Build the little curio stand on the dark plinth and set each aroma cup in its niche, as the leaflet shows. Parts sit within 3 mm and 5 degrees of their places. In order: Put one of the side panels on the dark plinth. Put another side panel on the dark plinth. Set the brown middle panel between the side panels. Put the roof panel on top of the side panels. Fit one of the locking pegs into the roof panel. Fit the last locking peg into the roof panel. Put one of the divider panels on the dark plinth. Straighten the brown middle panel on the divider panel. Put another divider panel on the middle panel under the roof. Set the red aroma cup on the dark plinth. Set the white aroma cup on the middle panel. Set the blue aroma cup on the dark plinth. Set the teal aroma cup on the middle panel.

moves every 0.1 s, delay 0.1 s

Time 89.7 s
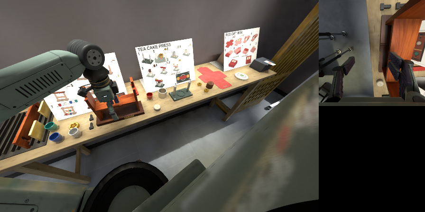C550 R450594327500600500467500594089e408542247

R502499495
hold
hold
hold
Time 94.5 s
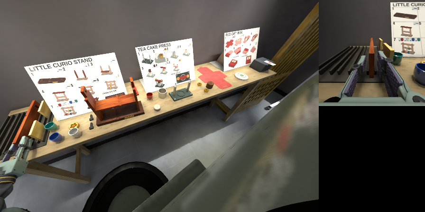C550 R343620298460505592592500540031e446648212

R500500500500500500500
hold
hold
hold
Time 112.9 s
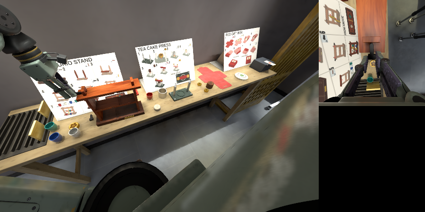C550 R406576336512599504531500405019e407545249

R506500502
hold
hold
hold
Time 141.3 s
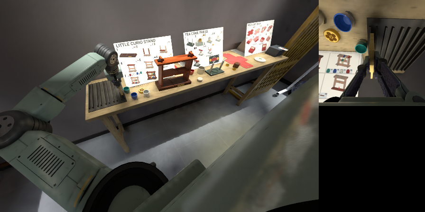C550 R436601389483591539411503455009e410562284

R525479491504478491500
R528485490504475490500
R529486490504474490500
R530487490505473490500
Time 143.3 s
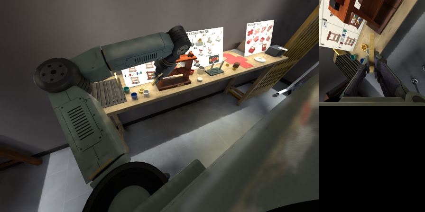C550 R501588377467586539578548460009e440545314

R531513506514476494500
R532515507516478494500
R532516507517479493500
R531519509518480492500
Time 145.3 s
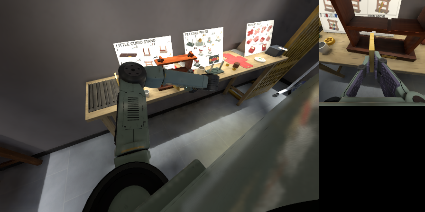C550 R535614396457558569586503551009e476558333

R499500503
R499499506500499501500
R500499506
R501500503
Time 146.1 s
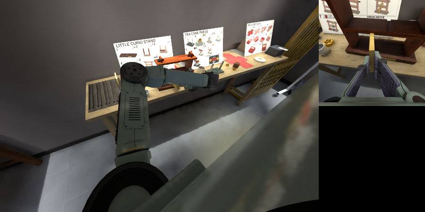C550 R535614398456558569586504551009e476558334

R496500500501508499500
R495500499501508499500
R495500499501508499500
R495501499502508499500
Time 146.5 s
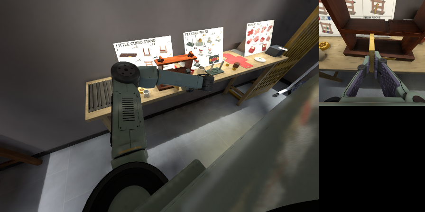C550 R533614398466557575592502540009e468557331

R496502501504505500500
R498503502505502501500
R498503503506501502500
R498503503506501503500
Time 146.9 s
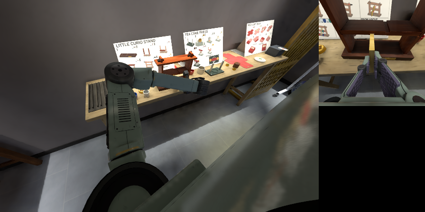C550 R532615399470552580594500535009e466557331

R498503503506501502500
R498503503506501502500
R499502502505501502500
R499502502503500501500
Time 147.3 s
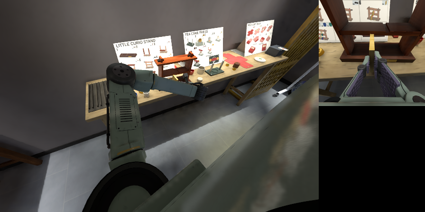C550 R531616400470544585594500533009e466558331

hold
hold
hold
hold
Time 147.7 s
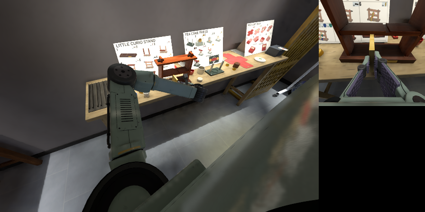C550 R531617400470543585594500534009e467559331

hold
R497500507500500501500
R495500515
R493500519
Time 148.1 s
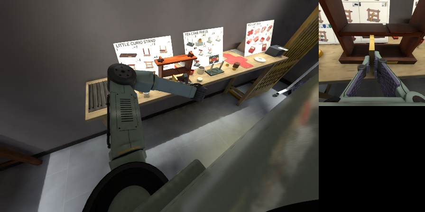C550 R530617404469543585594501534009e466559331

R493500519
R493500518e498498499
R493500517
R495500514501500500500
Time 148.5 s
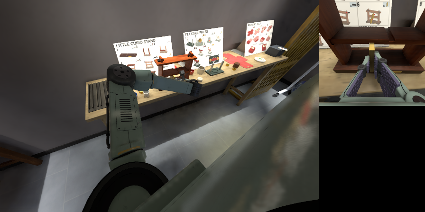C550 R527617412470543585594501533009e466559331

R496500510
R498500505
hold
hold
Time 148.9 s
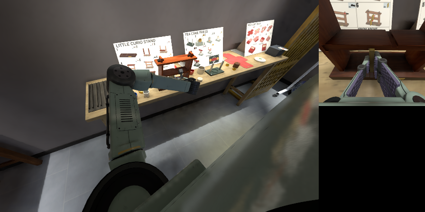C550 R526617415470542586594500533009e466559331

hold
hold
R500499500500500500513
hold
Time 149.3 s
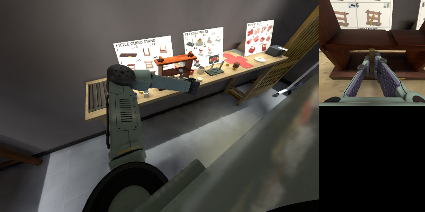C550 R526617415470542586594500533010e465559331

hold
hold
hold
hold
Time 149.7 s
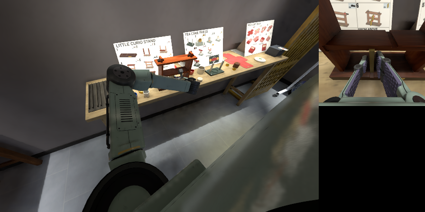C550 R526617415470542586594500533023e466559331

hold
hold
R504501489
R508501477
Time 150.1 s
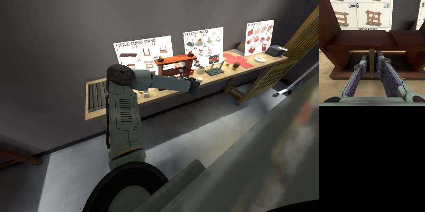C550 R527617413470542586594500533023e466559331

R512500469499501502500
R513498468499502505500e507490500
R513496479499506513500
R511495494499509522500
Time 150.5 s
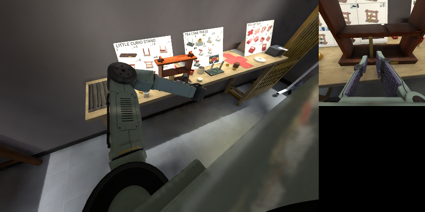C550 R532616401470540587595510528023e469556331

R509494502499509526500
R509493503499509526500
R509492502498509527500
R509493502498508528500
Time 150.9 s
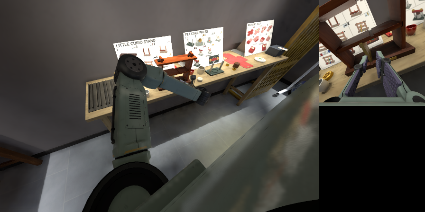C550 R536613402469529590587547515023e478550331

R509493502498507528500
R509493503499507527500
R509493503499506527500e516499501
R509493502498505527500e515501501
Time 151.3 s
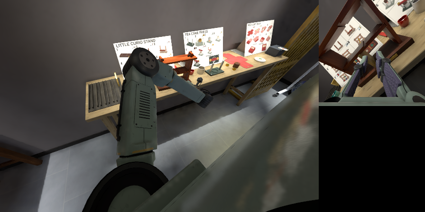C550 R540610403468517593561579506023e487546331

R508494502498504528500
R509493502499503528500e518499500
R509493502499502527500e513504501
R508494503498502525500
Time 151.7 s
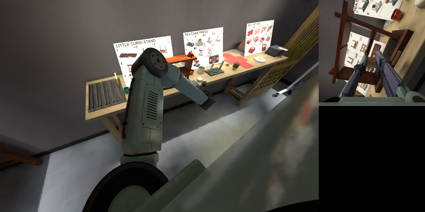C550 R543607404468506595524597502023e494547331

R505496507498501521500
R502496510499501515500
R499498511500500508500
R497499510e496506503
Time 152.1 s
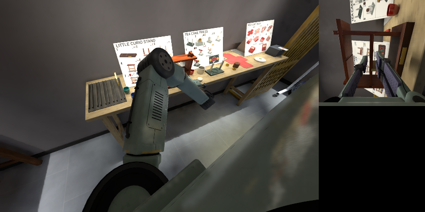C550 R545605408468500595500600500023e498546331

Re493506503
hold
R500500500
hold
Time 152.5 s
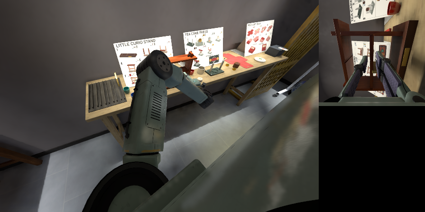C550 R544605409468500595500600500023e497548332

hold
hold
R498500506
R496500513
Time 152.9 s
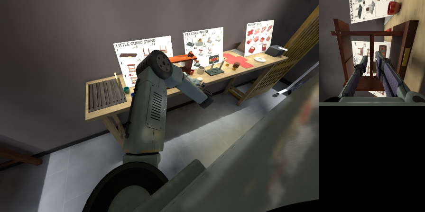C550 R544605410468500595500600500023e497548332

R495500516
R495500515
R496500512
R497500509
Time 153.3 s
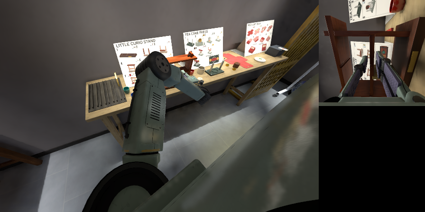C550 R542605417468500595500600500023e496549332

R498500505
hold
hold
hold
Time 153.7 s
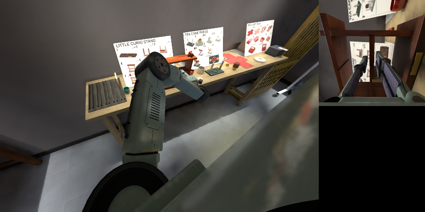C550 R541605418468500595500600500023e495549332

hold
R501500500500500500478
hold
R500500500
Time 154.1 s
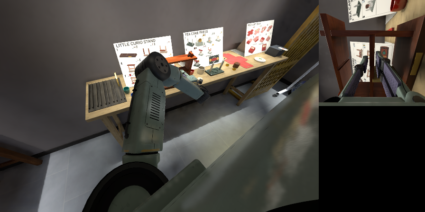C550 R541605418468500595500600500015e495549332

hold
hold
hold
hold
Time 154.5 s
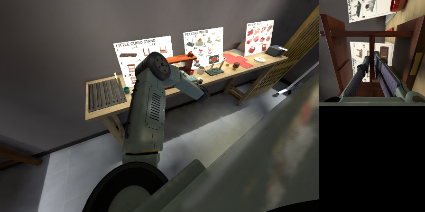C550 R541605418468500595500600500012e495549332

hold
hold
R501500498
R501500497
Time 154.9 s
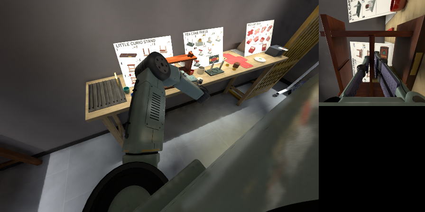C550 R541605418468500595500600500012e495549332

R501500498
hold
hold
hold
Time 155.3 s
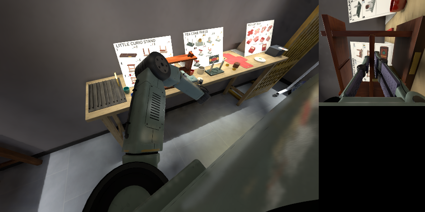C550 R541605417468500595500600500012e495549332

R500500499500499500512
hold
hold
hold
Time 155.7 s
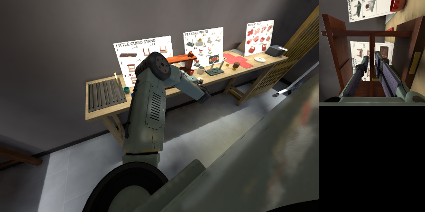C550 R542605417467500595500600500024e496549332

hold
hold
hold
hold
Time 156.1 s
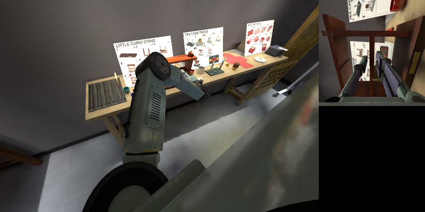C550 R542605417467500595500600500024e496549332

R503500493
R506500485
R507499482
R505500483
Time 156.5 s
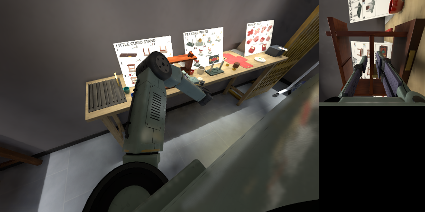C550 R544605412468500595500600500024e496549332

R504500487
R503500492
R502499496
hold
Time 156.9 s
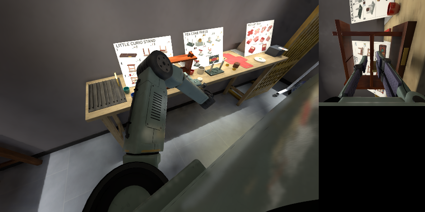C550 R545605407467500595500600500024e497548332

R500500500
hold
hold
hold
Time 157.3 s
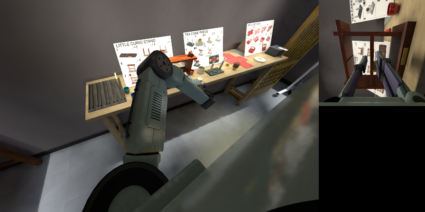C550 R545605407467500595500600500024e497548332

R491501492496499502500
R482503483491497504500
R472504474486494505500e474489496
R465506468482493505500e467488495
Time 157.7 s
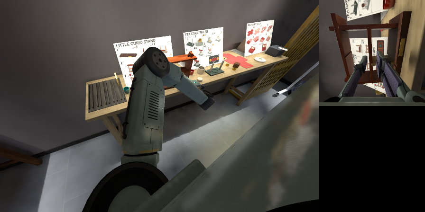C550 R538606401463510592496599488024e491544331

R461507465480493506500e462490494
R460506463479494506500e459493492
R460507463478495506500e460492489
R461506463477496506500e457497488
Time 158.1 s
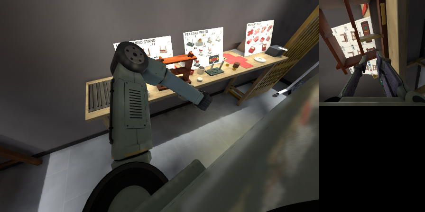C550 R521609385454533582489590458024e473540327

R461505463476497505500e455499486
R460505463475498504500e450505484
R461503465474500504500e452502479
R461503467473501503500e454498474
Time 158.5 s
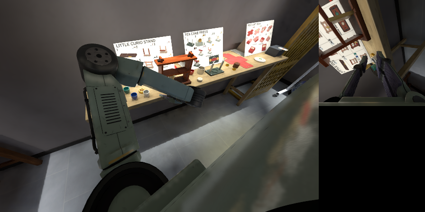C550 R504611369450557565484567428024e452540319

R462501473473504501500e451506471
R462500480472507500500e450512469
R463498490474510498500e456509466
R465495499476513497500e463505465
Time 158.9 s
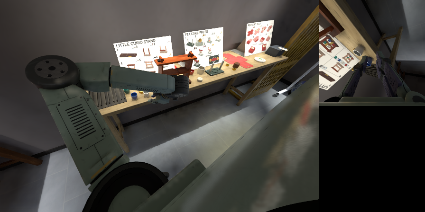C550 R488611360455579542475535410024e432543306

R463492511479516496500e468507467
R462491523482518495500
R462491531487519496500
R464491534491519497500
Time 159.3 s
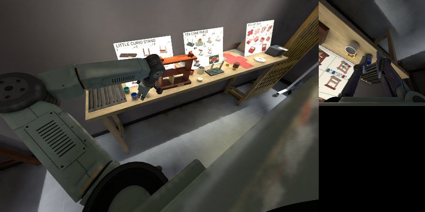C550 R472607369470591529453512413024e421546294

R464491538494518498500
R465492539497517499500
R465493538499516500500
R464493538500515501500
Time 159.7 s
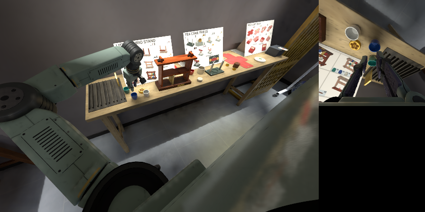C550 R456603385480594529433508427024e418551293

R463493537500515503500
R462494537501515504500
R462495536502514504500
R461495536502514505500
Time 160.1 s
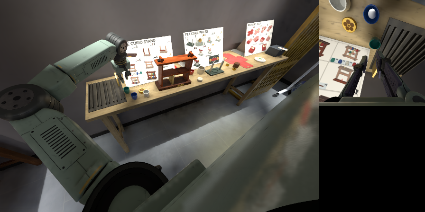C550 R440601401484593533418506443024e419554297

R462495535502513506500
R464496532502512505500
R472501526502509504500
R483507519502505503500
